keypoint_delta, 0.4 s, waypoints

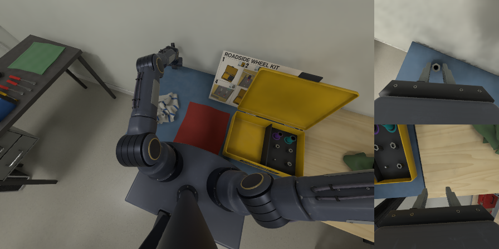R 664 573 -30, 0 100 0, 94 0 -35, 46. L -86 763 805, 3 89 46, 100 0 -6, 28. Base. Head 21 67. Camera 786, 0 92 39, 100 0 0

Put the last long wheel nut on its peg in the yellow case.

R500500500 L500500501471500502528500498 B500500500
